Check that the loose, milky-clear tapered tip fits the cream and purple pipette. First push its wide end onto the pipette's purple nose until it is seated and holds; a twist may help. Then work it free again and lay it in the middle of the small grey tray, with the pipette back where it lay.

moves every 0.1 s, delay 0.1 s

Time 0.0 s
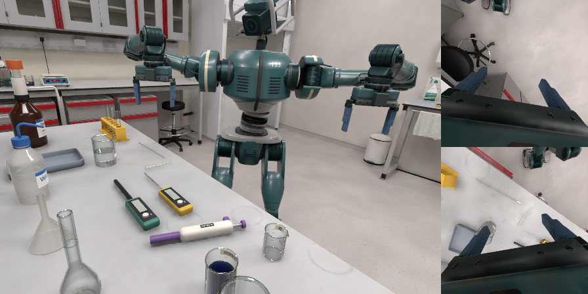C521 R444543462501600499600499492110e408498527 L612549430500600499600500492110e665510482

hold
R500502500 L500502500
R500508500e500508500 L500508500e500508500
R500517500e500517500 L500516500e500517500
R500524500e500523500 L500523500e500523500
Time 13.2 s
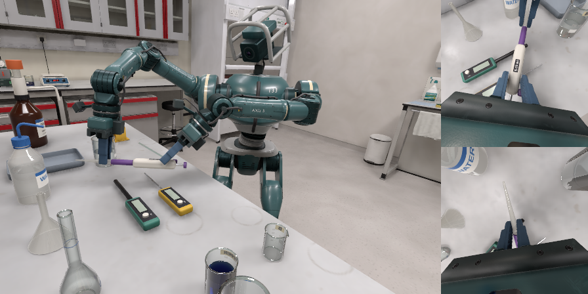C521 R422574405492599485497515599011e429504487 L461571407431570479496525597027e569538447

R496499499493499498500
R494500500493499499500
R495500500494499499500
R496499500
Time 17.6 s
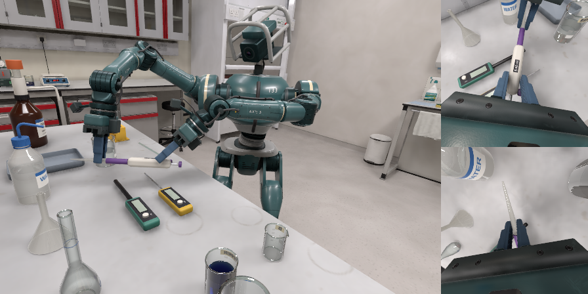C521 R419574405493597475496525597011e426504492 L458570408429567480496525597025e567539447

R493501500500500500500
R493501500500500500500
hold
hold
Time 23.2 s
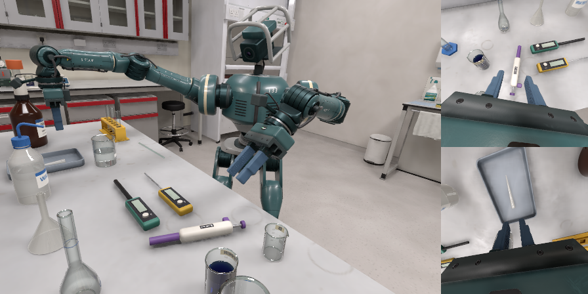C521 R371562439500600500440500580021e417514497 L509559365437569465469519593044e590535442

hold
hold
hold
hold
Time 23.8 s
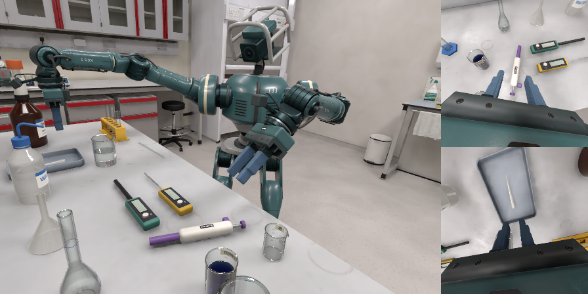C521 R371562438500600500440500580021e418514497 L509559364437569465469519593044e590535442

done
